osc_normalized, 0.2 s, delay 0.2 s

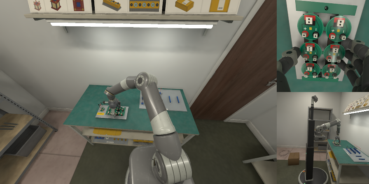R 594 318 51, 0 0 -100, 98 -18 0, 102, tips 0 -64 176, 30 50 178, 0 62 178, -30 49 178. Base. Head -7 46. Camera 20 147 896, 69 -9 -72, -12 -99 0

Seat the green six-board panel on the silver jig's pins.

[-0.001, 0.001, -0.017, 0.000, 0.000, 0.000, -0.41, 0.000, -0.021, -0.001, 0.000, 0.025, 0.000, 0.000, 0.020, 0.000, 0.000, 0.013, 0.000, 0.000, 0.000, 0.000, 0.000, 0.000]
